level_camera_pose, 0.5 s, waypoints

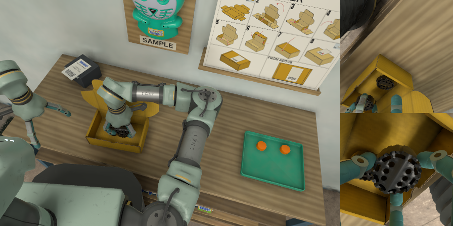R -149 799 437, 0 100 0, -17 0 -98, 54, tips 0 -35 146, 31 17 146, -30 17 146. L -404 709 405, 0 100 0, -87 0 50, 142, tips 0 82 147, 70 -41 147, -71 -41 147. Base. Camera 884, 3 84 54, 100 -4 0
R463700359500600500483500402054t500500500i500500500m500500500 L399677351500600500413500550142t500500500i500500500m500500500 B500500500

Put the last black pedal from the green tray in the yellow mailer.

R463716359500600500483500402040t500509498i488493496m512493496 Lt500500499
